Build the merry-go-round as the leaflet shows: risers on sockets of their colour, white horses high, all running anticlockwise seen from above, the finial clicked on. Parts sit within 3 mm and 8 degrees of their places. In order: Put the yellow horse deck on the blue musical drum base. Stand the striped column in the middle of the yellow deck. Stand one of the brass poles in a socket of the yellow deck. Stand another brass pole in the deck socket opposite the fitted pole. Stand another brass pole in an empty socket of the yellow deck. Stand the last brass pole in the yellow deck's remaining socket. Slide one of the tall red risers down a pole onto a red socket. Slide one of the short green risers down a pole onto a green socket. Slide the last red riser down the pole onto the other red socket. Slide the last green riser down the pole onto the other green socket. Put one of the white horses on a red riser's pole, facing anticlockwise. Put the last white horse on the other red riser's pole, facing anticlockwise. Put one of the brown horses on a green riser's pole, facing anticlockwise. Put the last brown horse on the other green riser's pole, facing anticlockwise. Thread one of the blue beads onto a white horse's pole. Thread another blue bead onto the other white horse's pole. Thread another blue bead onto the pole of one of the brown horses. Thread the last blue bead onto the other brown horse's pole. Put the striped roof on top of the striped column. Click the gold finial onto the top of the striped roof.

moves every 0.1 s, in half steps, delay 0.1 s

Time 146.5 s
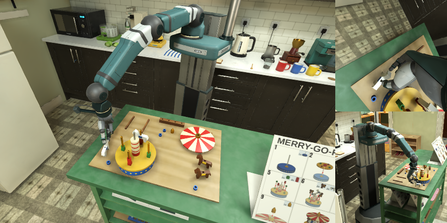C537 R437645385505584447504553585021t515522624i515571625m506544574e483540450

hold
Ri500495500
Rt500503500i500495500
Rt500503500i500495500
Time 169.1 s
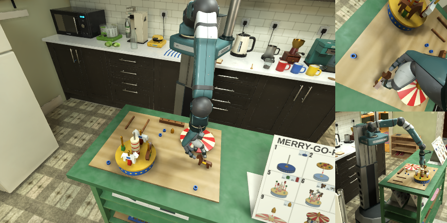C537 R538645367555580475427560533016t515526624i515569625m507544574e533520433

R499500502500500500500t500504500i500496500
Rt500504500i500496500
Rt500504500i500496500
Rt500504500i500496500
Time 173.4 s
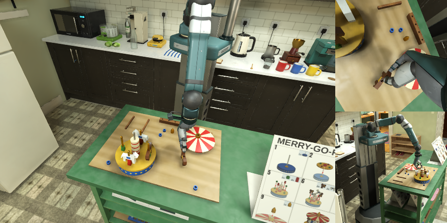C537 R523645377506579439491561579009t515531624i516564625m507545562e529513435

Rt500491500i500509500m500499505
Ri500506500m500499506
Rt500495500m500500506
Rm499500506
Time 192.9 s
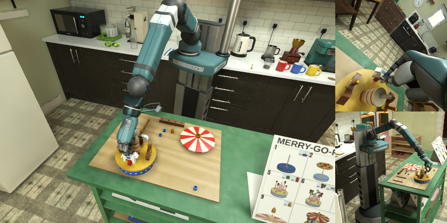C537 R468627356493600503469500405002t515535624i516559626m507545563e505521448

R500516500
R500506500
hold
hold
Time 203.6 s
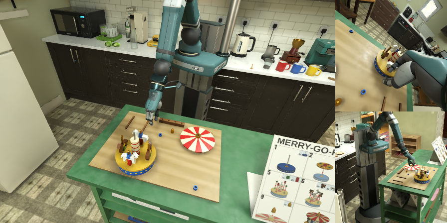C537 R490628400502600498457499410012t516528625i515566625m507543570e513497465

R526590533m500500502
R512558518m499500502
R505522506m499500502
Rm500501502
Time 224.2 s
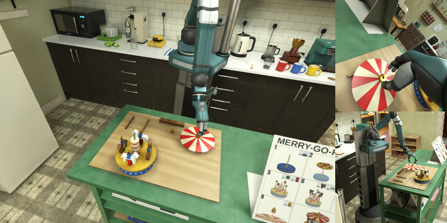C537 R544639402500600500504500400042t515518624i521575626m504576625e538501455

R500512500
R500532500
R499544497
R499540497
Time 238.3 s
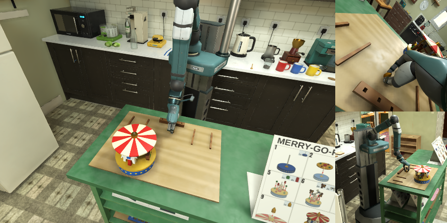C537 R512653414500600500474500403005t515531624i516558626m506544572e517513449

R496468495t501515496m500500497
R492440487m500500497
R480418472500502500500
R469408457500506500500t502514496m500500497
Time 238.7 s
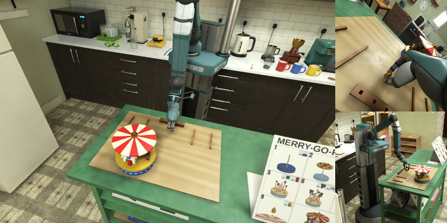C537 R511647413500600500474500403005t515531624i516558626m506544569e518507452

R458410445500506500500
R453416438500506500500
R449422436500506500500m500500497
R446424434500508500500
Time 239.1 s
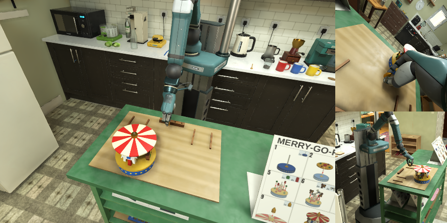C537 R504629402500600500471500404005t515531624i516558626m507544566e519495464

R442426433500508500500
R437430433500508500500m500501498
R434434433500508500500
R430440433500508500500
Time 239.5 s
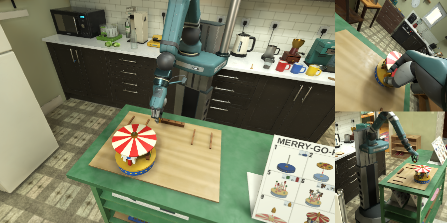C537 R493614389500600500465500406005t515531624i516558626m507544563e518492468

R425450432500508500500
R426470435499508502500
R435510446499506502500
R453538463499506502500
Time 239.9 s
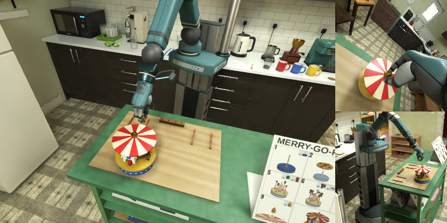C537 R478604375501600501460501408005t515531624i516558626m507545562e513496465

R476532481
R492512494
hold
hold
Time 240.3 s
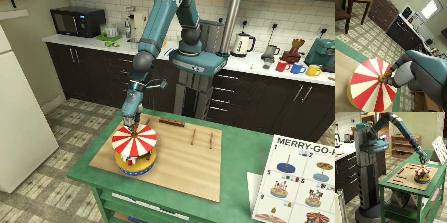C537 R472609369500600500458500409005t515531624i516558626m507545562e509502460

R500500500500500500500
R500500500
R500502500500502500500
R502504501499504497500
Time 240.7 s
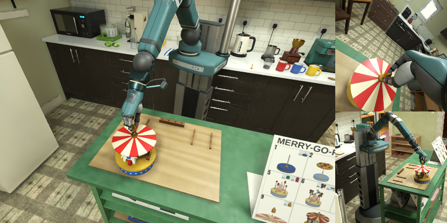C537 R472609370500600500458500409005t515531624i516558626m507545562e509502460

R501508498
R499510497
R497512498
R496512499
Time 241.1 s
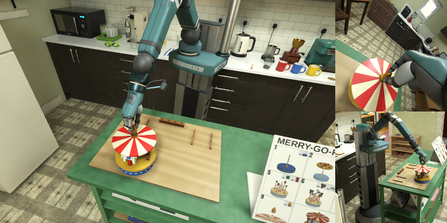C537 R472611369502600500456501410005t515531624i516558626m507545562e509503460

R497510498
R498510499
R500506500
hold
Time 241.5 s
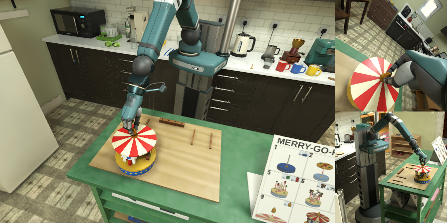C537 R472613369502600500456501410005t515531624i516558626m507545562e508504459

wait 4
R502498501
hold
Rt503515496i502487496
hold
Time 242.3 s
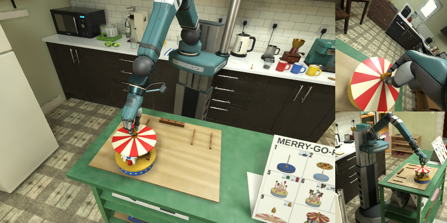C537 R472613369502600500456501410005t515531624i516558626m507545562e508504459

Rt503516495i502486495
R500502500t503524491i504476490m500500501
Rt505533485i507467483
R500504500t504533485
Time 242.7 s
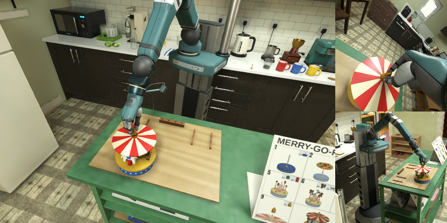C537 R472613369502600500456501410004t516533624i516559626m507545562e508504459

R500504500t505533485i504466482
R500506500i506467483
R500508500
R500510500
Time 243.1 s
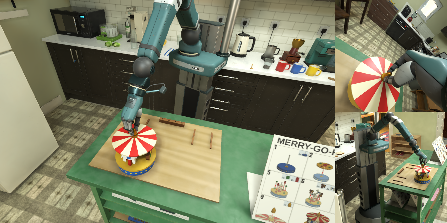C537 R472614369501600500456500410004t515533624i516558626m507545563e508505458

R501512498
R500516500
R500518500
R500518500
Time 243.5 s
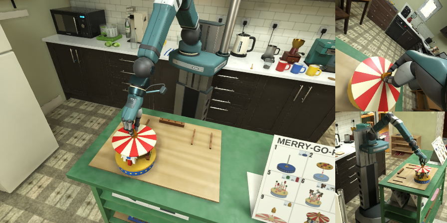C537 R472614369501600499456500410004t515533624i516558626m507545563e508505458

R500520500
hold
hold
R501510498
R500502500
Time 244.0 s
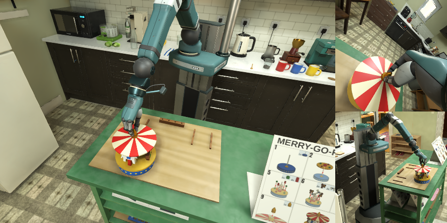C537 R472615369501600499456500410004t515533624i516558626m507545563e508505458

R500498500t504532485i507466482m500500499
R500494500
hold
R500494500
hold
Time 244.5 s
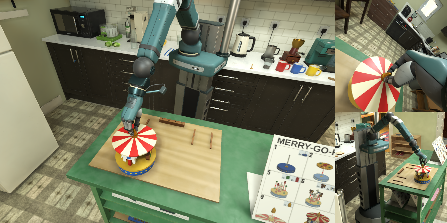C537 R472614369502600500456501410004t515533624i516558626m507545562e508505458

hold
R500498500
hold
hold
hold
R500500500
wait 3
Rt503524491i505476489
Rt501507498i501493498
Rt500499500i500501500
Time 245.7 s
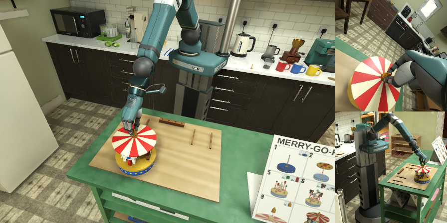C537 R472614369502600500456500410004t515532624i516558626m507545562e508505458

Rt500497500i500503500
Rt500496500i499506500m500500501
Rt500490499i499513499m500500502
Ri500510499m500499507
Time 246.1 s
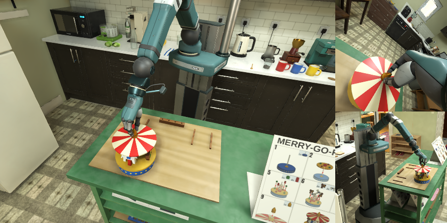C537 R472614369502600500456500410010t515529625i516561626m507545562e508505458

Rt500496500m500497506
Rt500501500i500501500m500499508
Rm499500506
R500494500
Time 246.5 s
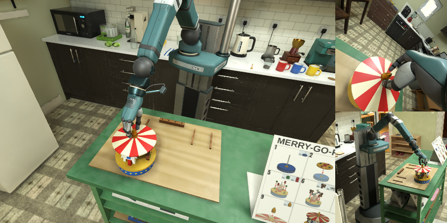C537 R472614369502600500456501410020t515522624i515571625m507542570e508505458

R500470500
R503446507
R510428524
R520426545
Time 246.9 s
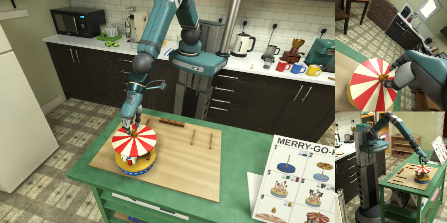C537 R472609369502600500456500410019t515523624i515571625m506543574e509502460

R530440566
R537462581
R540482590
R539494592501502498500
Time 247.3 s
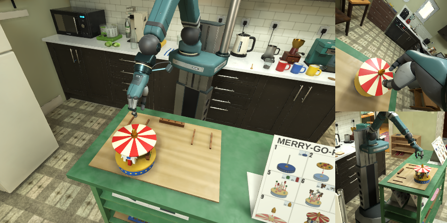C537 R477597382501600499456500410019t515523624i515571625m506543574e515490473

R537500588
R532502578
R519502547
hold
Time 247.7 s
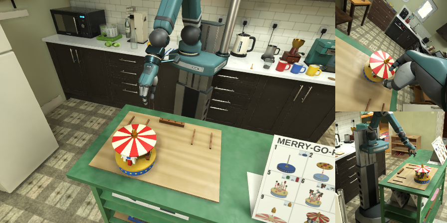C537 R485596399502600499455500411019t515523624i515571625m506543574e520482485

R500500500
hold
hold
hold
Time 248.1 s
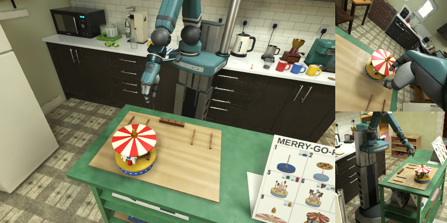C537 R486596401502600500455500410019t515523624i515571625m506543574e521482486

hold
hold
hold
hold
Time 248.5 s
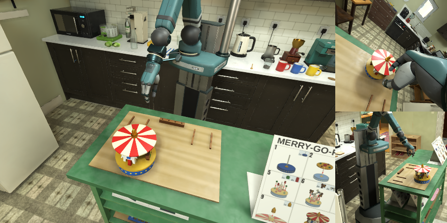C537 R486596401502600500455501410019t515523624i515571625m506543574e521482486

hold
hold
hold
hold
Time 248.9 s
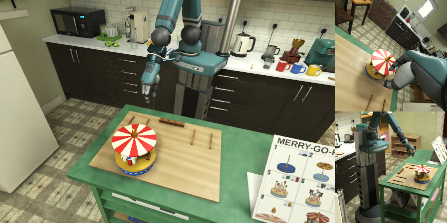C537 R486596401502600500455501410019t515523624i515571625m506543574e521482486

hold
hold
hold
hold
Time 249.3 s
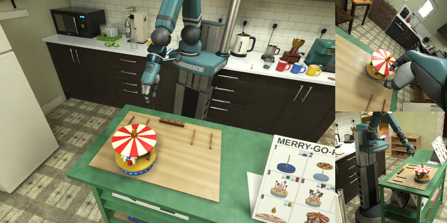C537 R486596401502600500455501410019t515523624i515571625m506543574e521482486

done
